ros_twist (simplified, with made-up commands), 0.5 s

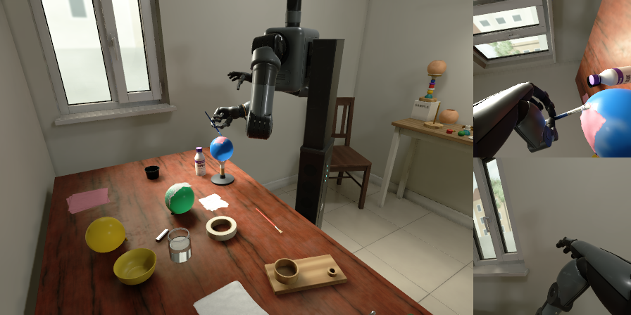R 533 -318 402, 67 48 -56, 72 -61 34, 96, tips 17 -36 107, 32 130 106, 6 131 107, -20 131 104. L 327 208 282, 18 87 -45, -97 8 -24, 0, tips 16 -37 107, 24 -52 109, 6 -45 63, -14 -43 56. Base. Camera -357 1213 648, 45 -80 -40, -87 -49 -1

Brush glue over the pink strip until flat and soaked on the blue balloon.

right_twist: {linear: {x: 0.000, y: 0.000, z: 0.000}, angular: {x: 0.00, y: 0.00, z: 0.00}}
right_gripper: {position: 0.096}
right_thumb: {thumb_x: 0.000, thumb_y: 0.000, thumb_z: 0.000}
right_index: {index_x: 0.000, index_y: 0.000, index_z: 0.000}
right_middle: {middle_x: 0.000, middle_y: 0.000, middle_z: 0.000}
right_ring: {ring_x: 0.000, ring_y: 0.000, ring_z: 0.000}
left_twist: {linear: {x: 0.012, y: -0.007, z: 0.020}, angular: {x: -0.08, y: -0.02, z: 0.00}}
left_gripper: {position: 0.000}
left_thumb: {thumb_x: 0.000, thumb_y: 0.000, thumb_z: 0.000}
left_index: {index_x: 0.000, index_y: 0.000, index_z: 0.000}
left_middle: {middle_x: 0.000, middle_y: 0.000, middle_z: 0.000}
left_ring: {ring_x: 0.000, ring_y: 0.000, ring_z: 0.000}
cmd_vel: {linear: {x: 0.000, y: 0.000}, angular: {z: 0.000}}
